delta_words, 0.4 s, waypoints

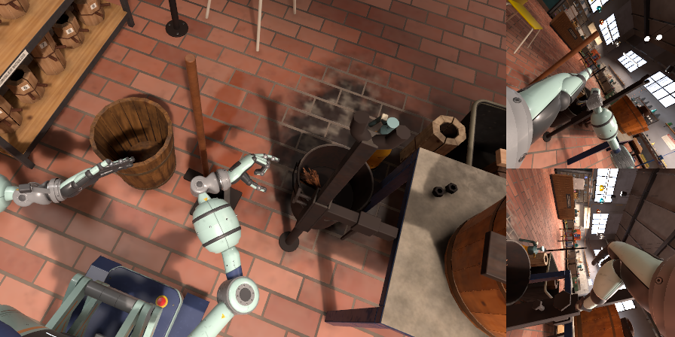R 119 1013 412, 90 42 -16, 36 -46 81, 58, tips 15 -3 124, 15 96 125, 7 43 74, -10 40 66. L -309 919 310, 89 0 -45, -45 -3 -89, 28, tips 55 -104 75, 26 -140 101, 5 -154 102, -18 -145 97. Camera 1719, 6 92 39, 100 -7 0

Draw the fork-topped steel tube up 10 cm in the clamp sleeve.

R left 32 up 89 near 5 tipaway 24 ccw 4 tipleft 15 open 1t500500500m500500500r500500500 L open 1t500500500i501498497m500500500r500500500
